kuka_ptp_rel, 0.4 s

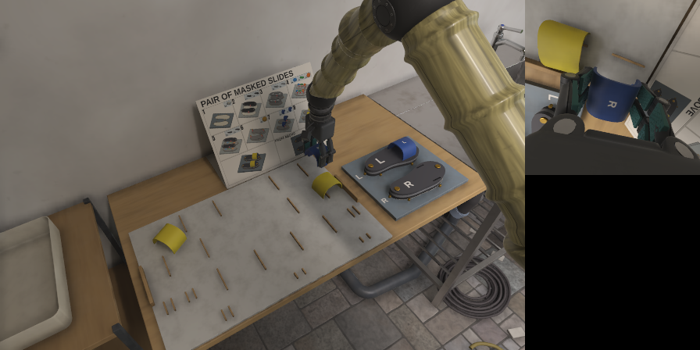R joints 136 21 -36 96 18 -38 -111, 623 -693 76, 0 0 -100, 83 -55 1, 70. Torso joints 651. Base. Camera 392 133 853, 33 -62 -71, -91 -41 -7

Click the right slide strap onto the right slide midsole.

PTP_REL {A1 8.39, A2 1.72, A3 -6.73, A4 8.99, A5 -2.05, A6 3.55, A7 -4.90}
GRIP(61.1)
SET_torso({t1 -1.1})
